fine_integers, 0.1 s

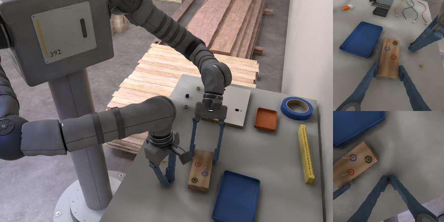R 546 50 15, 11 4 -99, 23 -97 -2, 6. L 550 195 27, 42 -53 -73, -78 -62 0, 59. Camera 960 -283 739, -59 47 -65, 62 79 0
54625,4988,1522,-30858,-3629,-1744,632,55010,19540,2724,23964,-11604,9382,5864

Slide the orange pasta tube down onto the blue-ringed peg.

54821,4370,3316,-29223,-4954,-3462,374,55102,19476,4033,23824,-11790,9332,4880
